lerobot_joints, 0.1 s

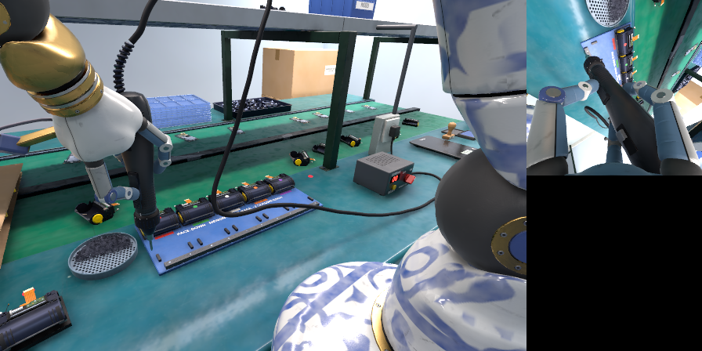R joints -24 17 25 112 -46 65 121, 441 185 216, 38 -41 -83, 55 -62 56, 36, tips 0 -33 145, 19 12 146, -19 12 146. Torso joints 479. Base. Camera 41 283 399, 69 -57 -44, -63 -78 3
{"j1.pos": -24.1, "j2.pos": 17.3, "j3.pos": 24.7, "j4.pos": 111.6, "j5.pos": -46.2, "j6.pos": 65.3, "j7.pos": 121.3, "grip.pos": 26, "thumb_x.pos": 0.0, "thumb_y.pos": -33.3, "thumb_z.pos": 144.8, "index_x.pos": 19.4, "index_y.pos": 11.6, "index_z.pos": 145.7, "middle_x.pos": -19.5, "middle_y.pos": 11.7, "middle_z.pos": 145.7, "t1.pos": 478.8, "forward.pos": 0.0, "left.pos": 0.0, "turn_left.pos": 0.0}

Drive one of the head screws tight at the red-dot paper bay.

{"j1.pos": -23.6, "j2.pos": 17.6, "j3.pos": 24.2, "j4.pos": 112.6, "j5.pos": -47.0, "j6.pos": 64.1, "j7.pos": 121.4, "grip.pos": 15, "thumb_x.pos": 0.0, "thumb_y.pos": -21.3, "thumb_z.pos": 140.8, "index_x.pos": -4.6, "index_y.pos": 0.6, "index_z.pos": 131.7, "middle_x.pos": 6.5, "middle_y.pos": 3.7, "middle_z.pos": 130.7, "t1.pos": 478.9, "forward.pos": 0.1, "left.pos": 0.0, "turn_left.pos": 0.0}
